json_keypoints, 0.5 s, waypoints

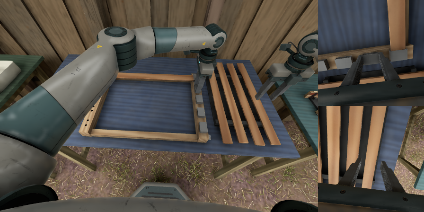R 559 -459 85, 1 0 -100, 0 -100 0, 55. L 634 -167 55, 0 0 -100, 100 -1 0, 44. Base. Head 3 54. Camera 125 2 577, 59 3 -81, 5 -100 0
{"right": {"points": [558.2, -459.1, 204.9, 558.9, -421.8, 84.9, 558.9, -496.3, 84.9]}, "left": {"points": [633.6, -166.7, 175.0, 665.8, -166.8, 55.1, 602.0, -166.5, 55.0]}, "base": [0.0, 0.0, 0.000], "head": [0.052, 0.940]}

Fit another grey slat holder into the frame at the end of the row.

{"right": {"points": [559.2, -459.3, 205.1, 559.8, -421.9, 85.1, 559.8, -496.5, 85.1]}, "left": {"points": [635.3, -166.9, 178.8, 662.1, -166.8, 58.7, 608.3, -166.6, 58.8]}, "base": [0.1, -0.2, -0.001]}
